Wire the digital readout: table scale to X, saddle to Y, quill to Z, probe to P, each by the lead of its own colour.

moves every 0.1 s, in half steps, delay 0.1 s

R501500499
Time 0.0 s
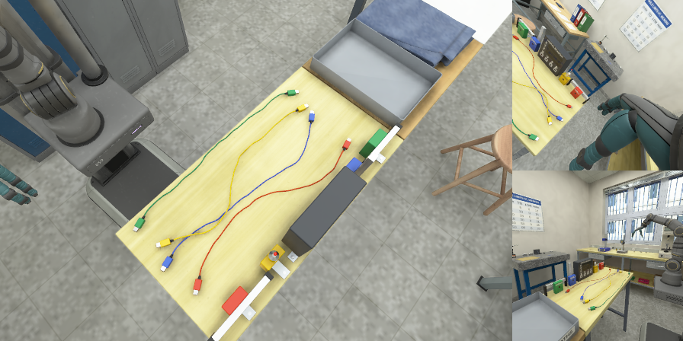C568 R402614292500600500577500436081t513490603i518589604m503590605e359604372

B503503499
B509510498
B519520496
B528530494
B537538493
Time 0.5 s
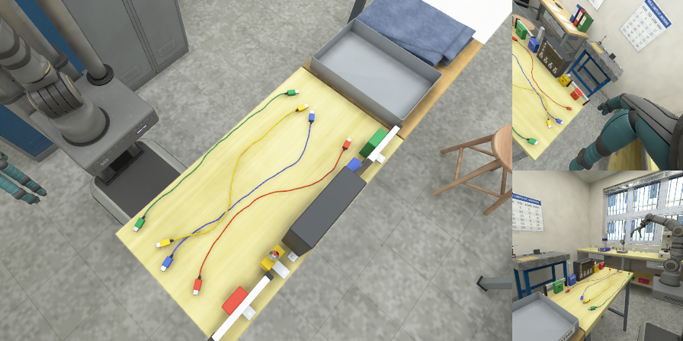C568 R410613293500600500577500436081t513490603i518589604m503590605e369604373

B542544491
B546548491
B546549490
B545548491
B542543491
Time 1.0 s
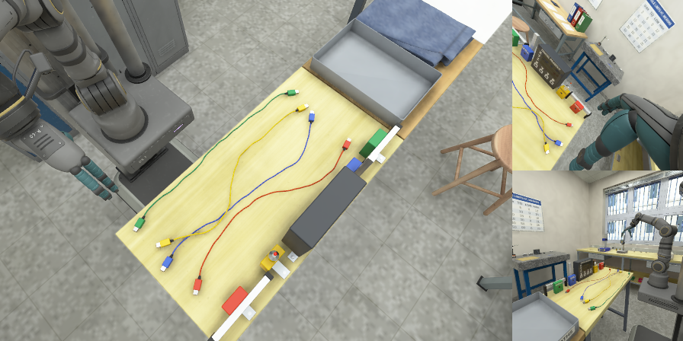C568 R437614295500600500575500434081t513490603i518589604m503590605e394604376

B536537492
B528529494
B518520496
B509509498
hold
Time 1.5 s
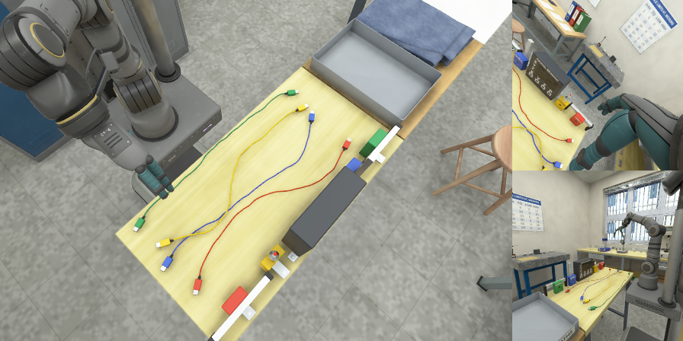C568 R457614295500600500573500432081t513490603i518589604m503590605e418604378

hold
hold
hold
R501500498
hold
hold
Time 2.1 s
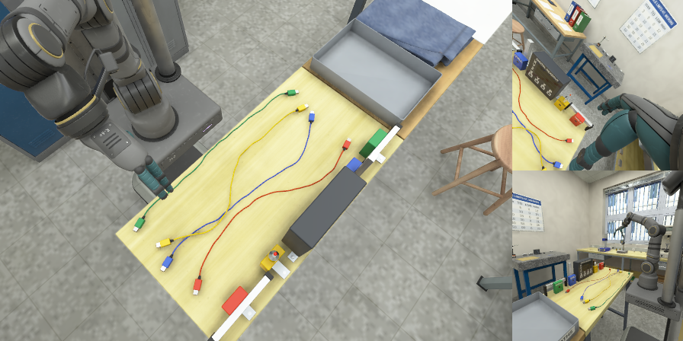C568 R456614295500600500573500432081t513490603i518589604m503590605e418604378

hold
R501500498i498500500m500490501
Ri497500500m500463490
Ri496500500m501450470
Rm502461461
Ri498500500m502481469
Rm501495485
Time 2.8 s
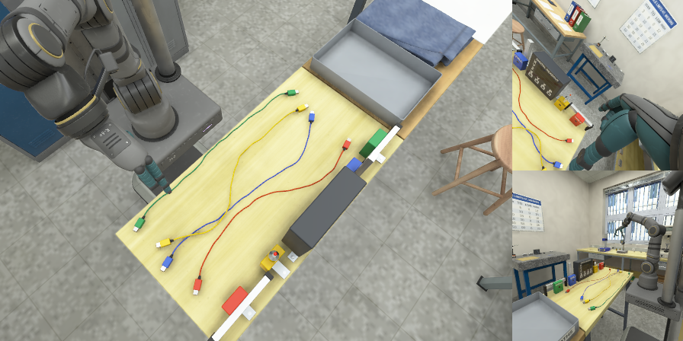C568 R456614295500600500573500432063t513490603i514589604m504541580e418604378

Rm500498494
Rm500500496
hold
hold
hold
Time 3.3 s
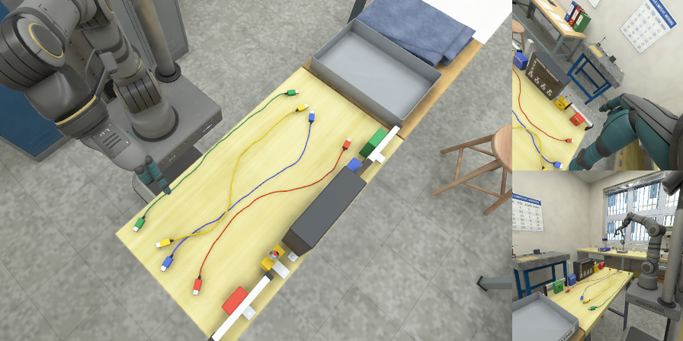C568 R456614295500600500573500432061t513489603i513589604m505537563e418604378

hold
hold
hold
R501500496
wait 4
R500502497
R497510485499506502500
R490526463495514506500
R480546431491524514500
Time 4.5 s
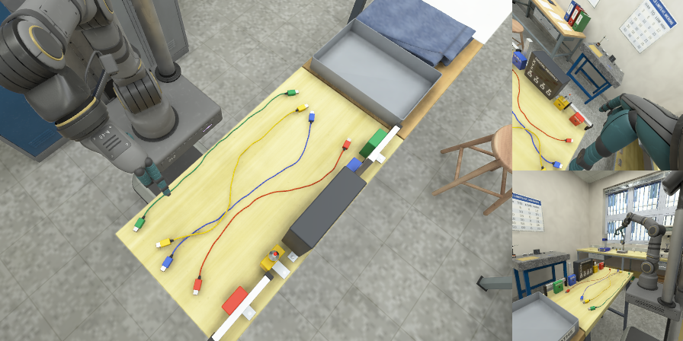C568 R456615293499600499572500430061t513489603i513589604m505537563e418604377

R466570401485534521500
R452592374478540529500
R441608356468540535500
R436620347458536543500
R437624348450524550500
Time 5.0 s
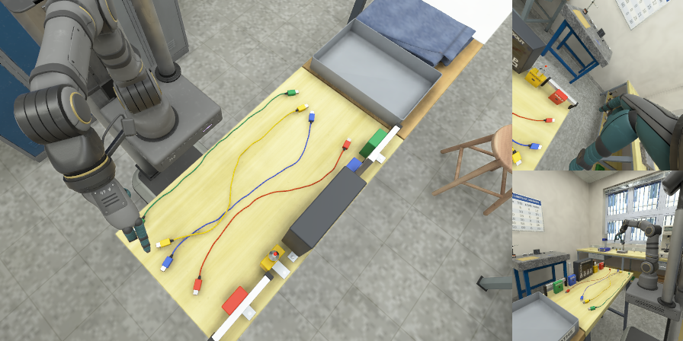C568 R448629273483598489555500416061t513489603i513589604m505537563e421603373

R451624357445508553500
R475622374442488553500e537508453
R510624398446466549500
R544630429456444544500
R571640465469428537500
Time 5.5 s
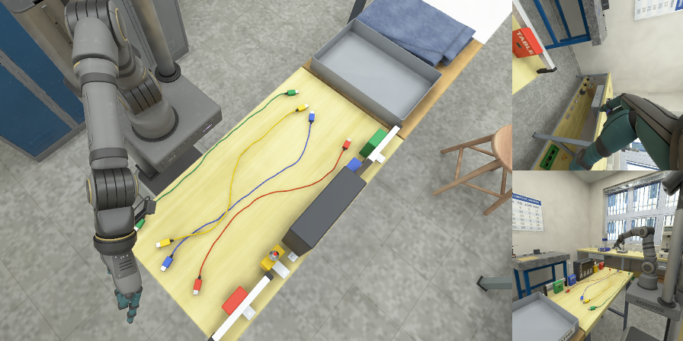C568 R441655245453575453560488421061t513489603i513589604m505537563e429605361

R587652502485418527500e550518466
R593656539500416518500e549518470
R588652566515420510500e545518475
R575640584525430505500e538516480
R558618590527442502500e531514485
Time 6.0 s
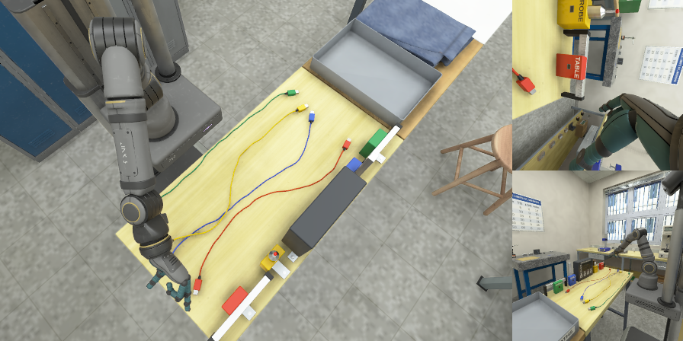C568 R458684250475569432593497463061t513489603i513589604m505537563e438609356

R540592580526456501500e525510489
R525560557518470500500
R511534533
hold
R500504503
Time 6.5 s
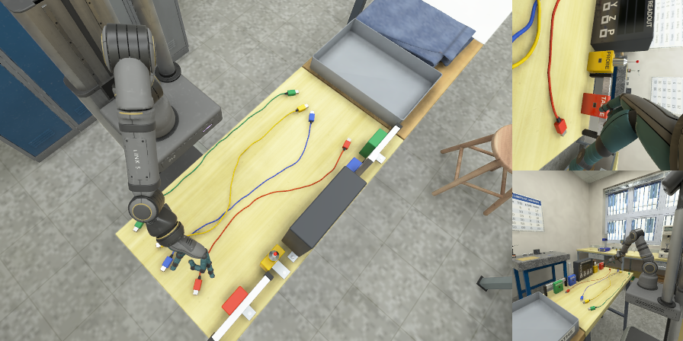C568 R464696261489576436598500483061t513489603i513589604m505537563e442610354

hold
hold
R507510498t500505501i500496501
R511520496501500498500t500510501i500490501
R512530492t500512501i500490501
R506532490t500513500i500488500
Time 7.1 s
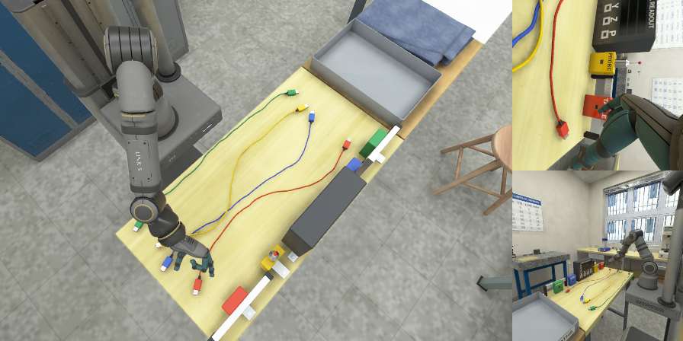C568 R465698261489577437599500483051t513496604i513582605m505537563e443610354

R502524491t500512500i500487500
Rt500512500i500487500
hold
Rt500512499i500490499m500500499
Rt500499500i500499500m500499500
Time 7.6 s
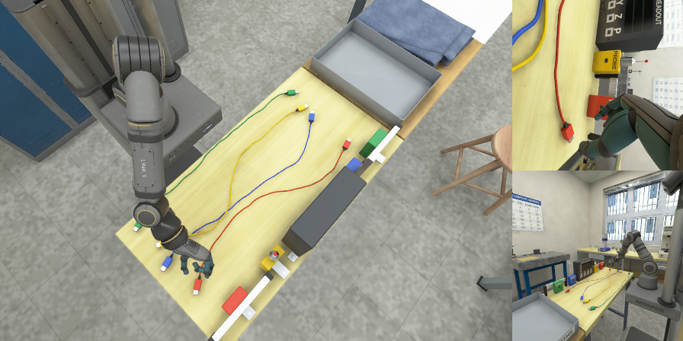C568 R465702260489577437598500483026t513513605i513565605m505537563e446613351

Rt500502500i500497500m500499500
Rt500507499i500492499
Rt500501500i500499500
Rt500509499i500492499m500501499
Rt500498501i500504501m500501500
hold
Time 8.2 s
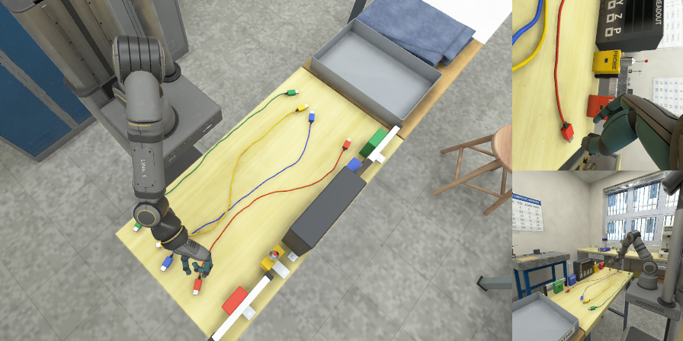C568 R465702260489577437598500483014t513520604i513557605m505536562e446613351

hold
R499516492t500498500
R497532485
R497550476
R496556473
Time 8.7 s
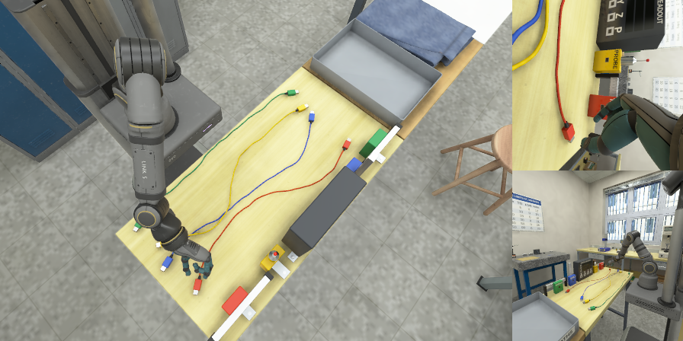C568 R465704259489577437598500483020t513517605i513562606m505537562e448615348

R495552475499502502500
R497544479
R497534485
R497526487500500500500
R498518493
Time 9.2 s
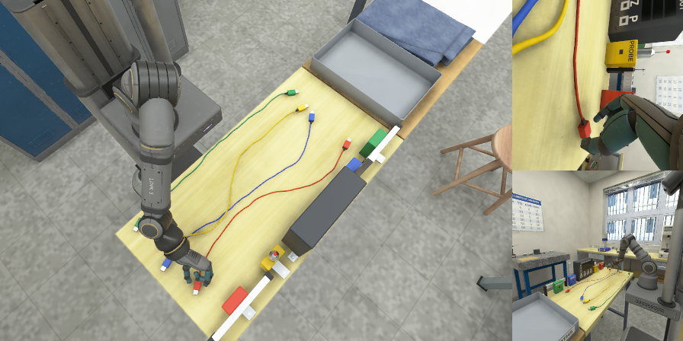C568 R464714254488576437598500482020t513517605i513562606m505537562e452622341

hold
hold
hold
hold
Rt500506500i499495500
R501502498
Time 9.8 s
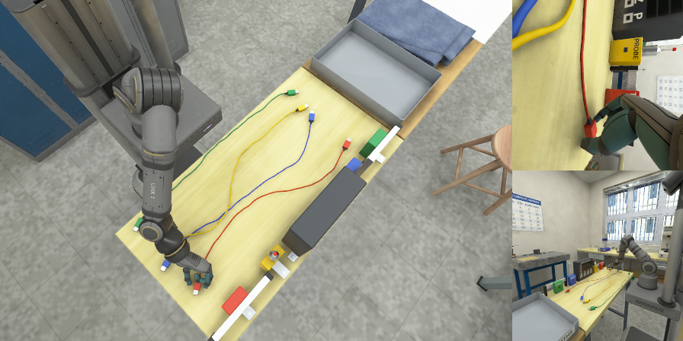C568 R464715254489577437598500482020t513517605i513562606m505537562e453622340

Rt500506500i500494500
Rt500505500i500494500
Rt500504500i501494500
Rt500504500i500494500
Rt500505500i501493500
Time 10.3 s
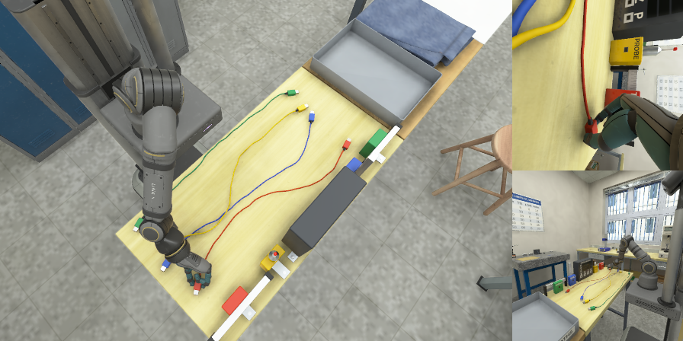C568 R464716254488577437598500482008t513525605i513553606m505537562e453623340

R500496500t501505498i501494498
R499484504t501510497i502490496m500500497
R501468508500494500500t501508497i501492496
R501454511500476500500t500506498i500495498
R503446513500454500500m500500497
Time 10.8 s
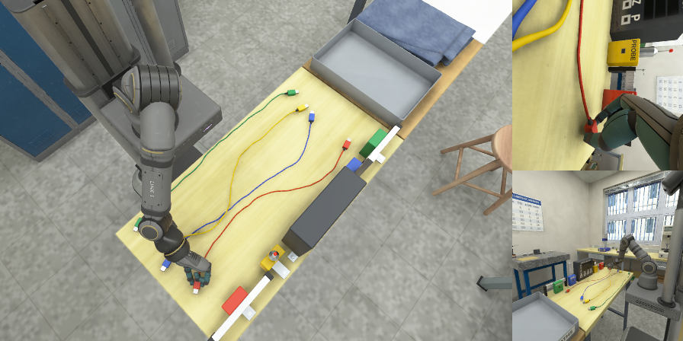C568 R464713254489577437599500483006t513525604i513551605m505537560e452621341

R506446515500436500500e474492494
R509452518502426501500t501507498i501494498m500500497
R519464521502422501500t501508498i501492498m500500497
R528478523502420501500t501510497i502491497
R536494520503420500500t501511497i502489497m500500498
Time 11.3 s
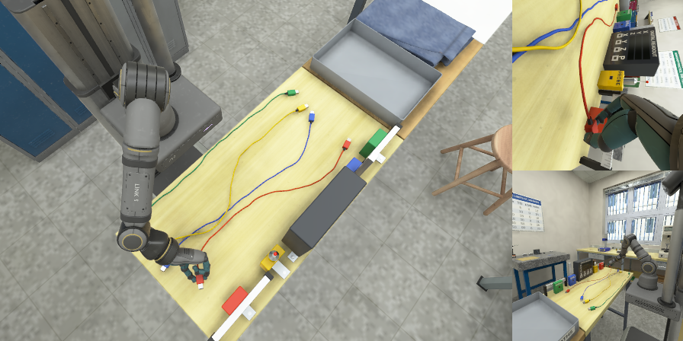C568 R468703258520576439595501532006t513526604i513552605m505537556e447620339

R538508517503422500500t501509497i502491497m500500498
R537520502503428500500t500506499i500494499
R533526491501440498500i500494498
R523522488501458498500
Rt500507498i501492497
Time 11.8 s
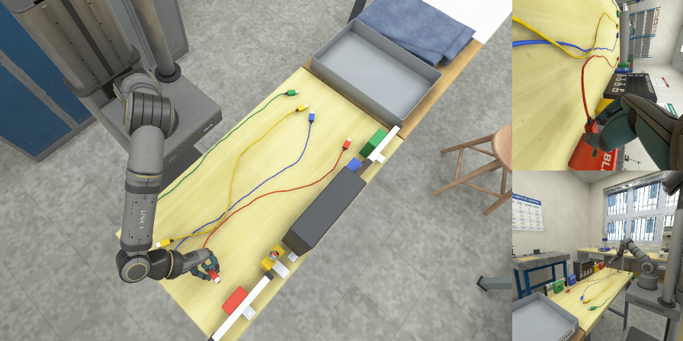C568 R476706259545577455571500570007t513525604i513552605m506537554e448631328

Rt501506498i501494498
hold
Rm500500501
hold
hold
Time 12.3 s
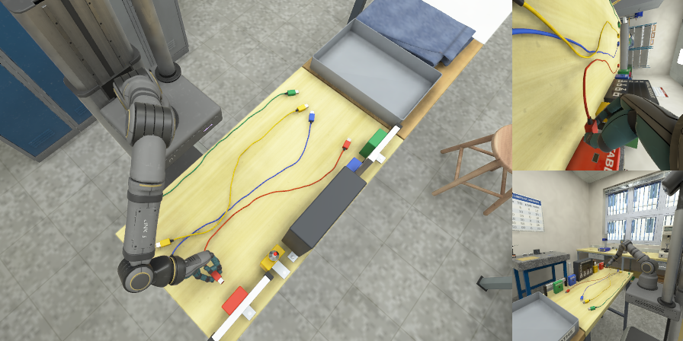C568 R476707259547577457568499573007t513525604i513552605m506537555e448633327

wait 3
R509496486500498503500
R515494473500498506500
R524494462502496507500
R527496462
R526498469502498504500
